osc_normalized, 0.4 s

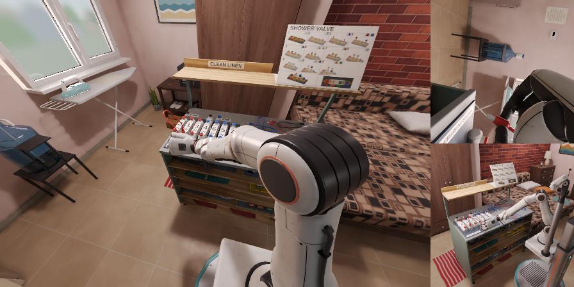R 549 504 984, 78 38 -50, -41 91 7, 0, tips 25 52 153, 26 80 156, 9 64 89, -14 61 80, -31 59 72. Base. Head 14 43. Camera 21 177 1541, 71 17 -69, 23 -97 0

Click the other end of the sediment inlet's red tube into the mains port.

[0.441, -0.229, 0.233, 0.009, 0.047, -0.073, 1.00, 0.000, -0.007, 0.005, 0.001, 0.007, 0.006, 0.000, 0.000, 0.000, -0.003, 0.007, -0.002, 0.000, 0.000, 0.000, 0.000, 0.000, 0.000, 0.000, 0.000]
